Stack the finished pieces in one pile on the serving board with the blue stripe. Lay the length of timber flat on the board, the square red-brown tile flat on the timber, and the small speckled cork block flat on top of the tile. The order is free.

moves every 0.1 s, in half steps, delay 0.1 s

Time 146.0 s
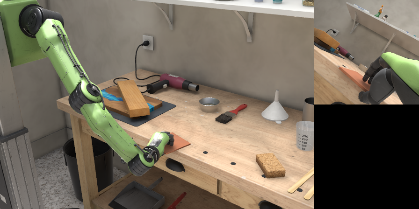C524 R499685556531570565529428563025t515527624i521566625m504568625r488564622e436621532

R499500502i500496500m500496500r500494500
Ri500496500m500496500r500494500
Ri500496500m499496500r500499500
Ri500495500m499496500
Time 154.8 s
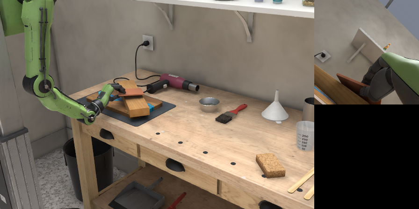C524 R450666650570531565513406531000t515535624i521551624m507551622r488550620e385621573

R498518499497500501500
Rt504536481m499490495r500496498
R500506500t503528488i499482491m499492496r500497499
Rt500510497i500493497m499497499r501500500
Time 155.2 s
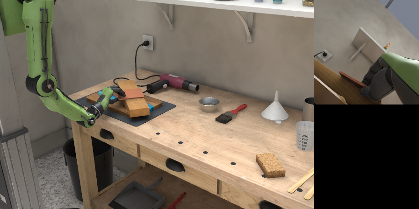C524 R450668650570531565513406531001t515535624i520552625m506551622r488548620e386622575

Rt499499500i500501500m500501500r500503501
Rt499498500i500502500m501503500r500504501
Rt499497500i500502500m501504500r500505500
Rt500496499i500503499m501504500r500505500
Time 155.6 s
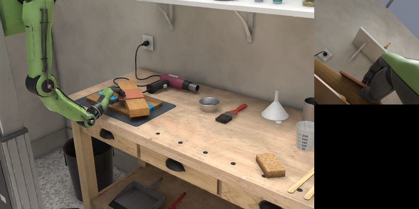C524 R450668650569531565513406531006t515533624i521555625m506553623r488552621e386622575

Rt500490500i500515500m500513502r500517500
Ri500519500m499514502
Ri500512500m498511502r499512500
Ri500503500
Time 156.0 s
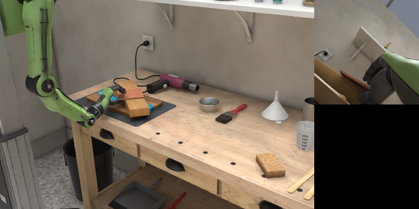C524 R450669650569532565513406532029t515524624i521570625m506567624r488567621e386622574

Rm499502501
hold
R498500499t500497500i500503500m500505500r500504500
R492500493t500495500i500505501m500506500r500506500
R485500487t500496500i500504500
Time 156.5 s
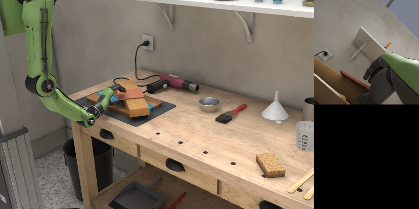C524 R450668650569532565513406532036t515521624i521572625m504572625r487572621e386622574

R480498477
R478498470
R480498469
R482498471501498498500
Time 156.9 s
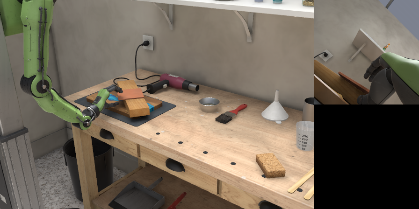C524 R446668644569532565513406532042t515519624i521575625m504575625r487576621e382621570

R486496477
R490496484
R494498492
hold
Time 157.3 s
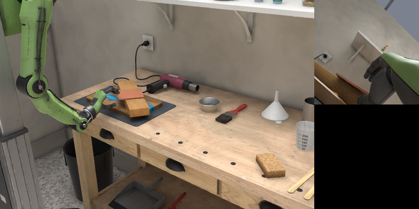C524 R443668640569531565512406532042t515519624i521575625m504575625r487576621e380619566

hold
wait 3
R502502501
hold
R500500500
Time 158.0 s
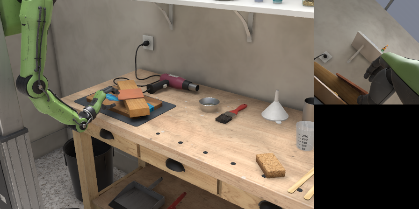C524 R443668640569531565512406532042t515519624i521575625m504575625r487576621e380619566

hold
hold
R502492492497498501500
R505482483496496501500
R508470475494496500500
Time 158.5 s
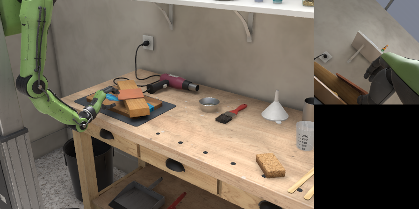C524 R443667639569532566512406533042t515519624i521575625m504575625r487576621e380619565

R510460474490494499500
R517450478487492500500
R524446483485488502500
R532446491482486503500
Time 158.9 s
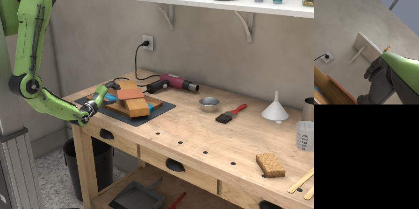C524 R447657634564538567510410541042t515519624i521575625m504575625r487576621e380613549

R541452502480486504500t500496500i500504500m500503500r500503500
R553464512478488504500t500488500i500512500m500512500r500512500
R562478515475492505500t500480500i500519500m500520500r500518500
R579488516472496504500t501477500i500520501m500524500r500520500
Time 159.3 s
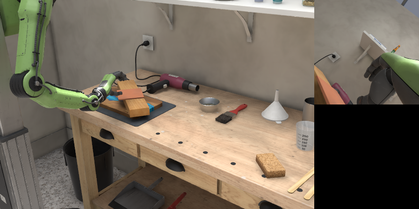C524 R456649634556550565508418556058t515511625i521584625m504583626r487584621e392609539

R592494514470500503500t501481498i500519499m500519499r500519500
R602498509472506504500m500511499r500512500
R608500503474510504500t500495499r500506500
R608500496475514500500m500501500
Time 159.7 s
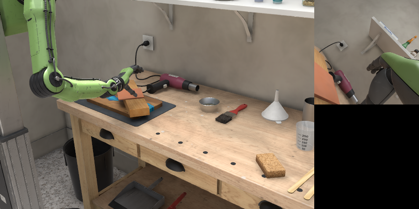C524 R477648636555565552511432573096t515489623i521604625m504606625r487606622e411607538

R607498492477516499500
R607494486479520500500
R607490481479522500500
R604486476482522498500
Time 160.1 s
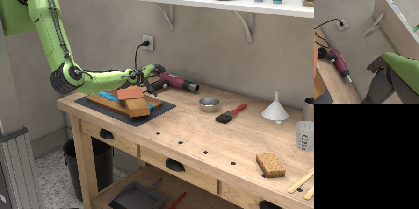C524 R500647632560573533521445581096t515488623i521604625m504606625r487607622e425604542

R603482472484522497500
R601478467484524497500
R598476462486526498500
R595472459486526498500
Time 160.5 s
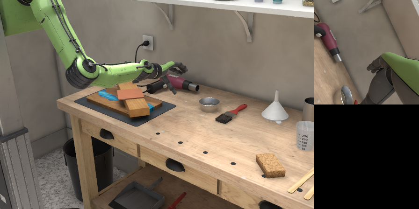C524 R522643625565575513535455582096t515488623i521604625m504606625r487607622e437601545

R594468454486526498500
R590464449488526498500
R586462445488528498500
R584460440488528498500
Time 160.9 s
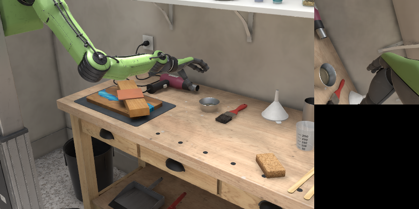C524 R542636613567574493550462578096t515488623i521604625m504606625r487607622e446596549

R579458437488528498500
R573454433488526498500
R568452429488526498500
R565450426488528498500
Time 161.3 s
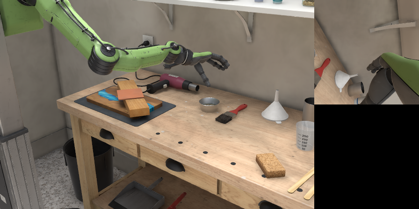C524 R557629600565572475564467570096t515488623i521604625m504606625r487607622e452592551

R560450422488528498500
R556446421488526498500
R550442419485524500500
R547438418485524500500
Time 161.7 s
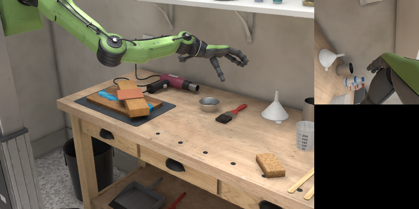C524 R570618583558569457576472558096t515488623i521604625m504606625r487607622e459585554

R540438418487524500500
R537434417489522501500
R532432418489520501500
R528428419489518503500
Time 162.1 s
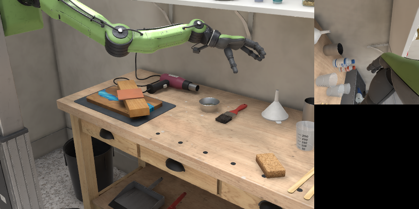C524 R579605565549564441586477546096t515488623i521604625m504606625r487607622e465578557

R523428419491516503500
R518428417492516504500
R511428418495516503500
R507428416497514503500
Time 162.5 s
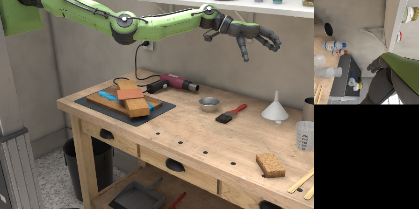C524 R584588544537561430592483534096t515488623i521604625m504606625r487607622e472565560

R501432416499512504500
R496444425501510504500
R491456434503508505500
R490468451503506505500
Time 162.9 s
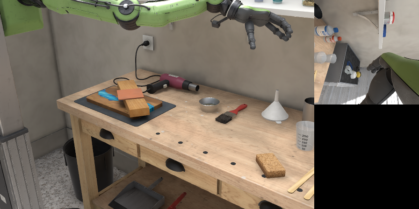C524 R584575527529562427595486526096t515488623i521604625m504606625r487607622e475553560

R492478466503504503500
R495490484
hold
R500500500
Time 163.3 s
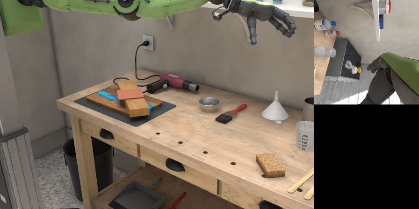C524 R583571521526564428596488524096t515488623i521604625m504606625r487607622e476549560

hold
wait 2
Rt500497499i500506498m500502500
Rt499489495i500514493m500508496r500505498
Rt498482490i500520488m500512492r500509495
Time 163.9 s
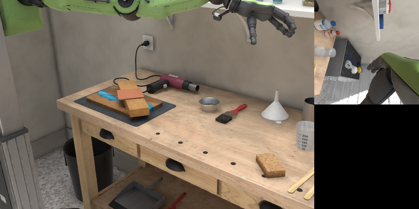C524 R583571520526564428596488524096t515486622i521607624m504608625r487607622e476549560

Rt503480486i500519486m500519486r500518488
Rt503486488i500515488m500513489r500518486
Rt502493493i501509491m500511491
Rt497498497i500503496r500507494
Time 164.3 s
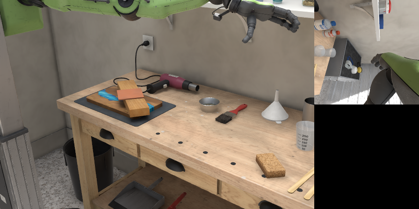C524 R583571521526564428596488524096t517464608i521628610m504626611r487626608e476549560

hold
Rt499500499
R499502502i500500499
R499508502e500510500
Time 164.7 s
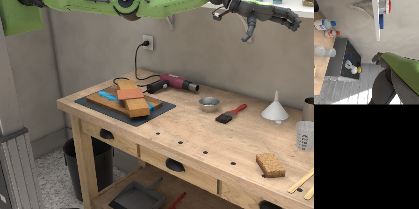C524 R583571521526564428596488524096t515464606i521629608m504630608r487631605e476550560

R500516500e500518500
R500522500e500524500
R500528500e500530500
R500534500e500536500
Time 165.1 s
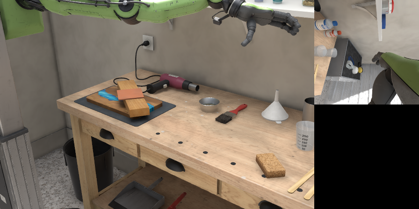C524 R583576521526564428596488524096t515464606i521630607m504630608r487631605e476555560

R498540499e500542500
R499544502e500546500
R499550502e500548500
R500556500e500548500
